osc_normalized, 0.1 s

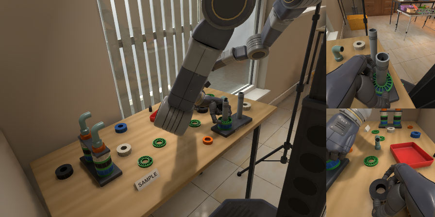R 412 -104 16, -59 10 -80, 17 98 0, 31, tips 15 16 112, 15 79 114, 6 45 63, -10 43 56, -22 42 51. L 228 -29 54, -60 0 -80, 0 100 0, 34, tips 16 -14 114, 15 -80 114, 6 -45 63, -11 -43 56, -22 -42 51. Base. Camera -208 634 534, 70 -54 -46, -65 -76 -9

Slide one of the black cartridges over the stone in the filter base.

[0.000, 0.000, 0.000, 0.000, 0.000, 0.000, 0.67, 0.000, 0.000, 0.000, 0.000, 0.000, 0.000, 0.000, 0.000, 0.000, 0.000, 0.000, 0.000, 0.000, 0.000, 0.000, 0.020, 0.001, 0.024, 0.000, 0.000, 0.000, 0.17, -0.009, 0.016, 0.008, -0.002, -0.024, 0.016, 0.000, 0.002, 0.033, 0.001, 0.001, 0.021, 0.003, 0.010, 0.018, 0.000, 0.000, 0.000]
